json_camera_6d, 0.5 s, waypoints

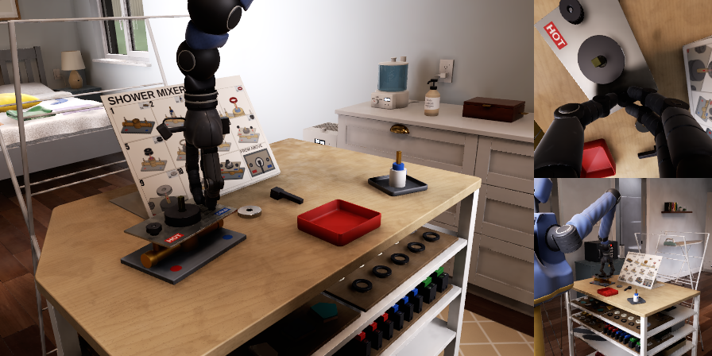R -116 35 904, 2 93 35, -38 -32 87, 12, tips 0 -19 176, 15 16 178, -15 15 177. Camera 420, -4 -94 -33
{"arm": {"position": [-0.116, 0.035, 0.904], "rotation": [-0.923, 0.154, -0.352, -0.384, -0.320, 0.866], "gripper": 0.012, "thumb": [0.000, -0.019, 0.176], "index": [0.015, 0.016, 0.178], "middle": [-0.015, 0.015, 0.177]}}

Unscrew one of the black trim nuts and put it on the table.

{"arm": {"position": [-0.117, 0.024, 0.902], "rotation": [-0.990, 0.071, -0.123, -0.141, -0.349, 0.926], "gripper": 0.022, "thumb": [0.000, -0.024, 0.177], "index": [0.015, 0.021, 0.178], "middle": [-0.015, 0.021, 0.178]}}
